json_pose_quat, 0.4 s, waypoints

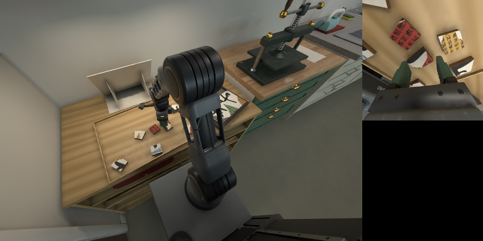R 445 12 65, 0 0 -100, 93 -36 0, 58. Base. Head -27 54. Camera 5 133 666, 52 -27 -81, -46 -89 0
{"arm": {"position": [0.445, 0.012, 0.065], "rotation": [0.002, 0.824, 0.566, -0.001], "gripper": 0.058}, "base": [0.000, 0.000, 0.000], "head": [-0.476, 0.943]}

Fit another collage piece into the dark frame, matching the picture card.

{"arm": {"position": [0.442, 0.148, 0.059], "rotation": [-0.001, 0.885, 0.466, 0.002]}}
